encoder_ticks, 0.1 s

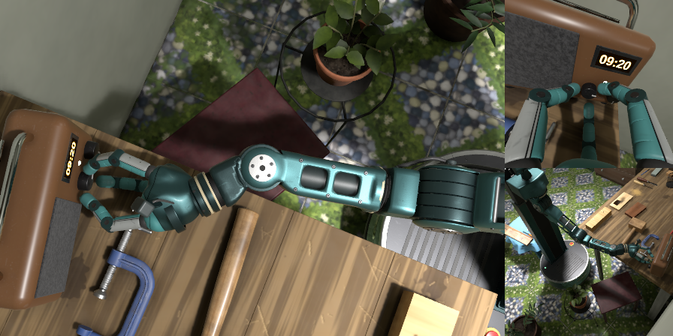R joints -12 43 53 81 -37 31, 804 221 59, 96 18 -23, 12 -96 -25, 33, tips 0 -25 152, 21 12 152, -21 12 153. Torso joints 443. Camera 571 227 822, 4 -15 -99, -92 -38 2
1907,2540,2646,2965,1626,2397,33,0,-25,152,21,12,152,-21,12,153,443

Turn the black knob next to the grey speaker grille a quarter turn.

1912,2498,2773,2832,1575,2521,32,0,-25,153,22,12,153,-21,13,153,443
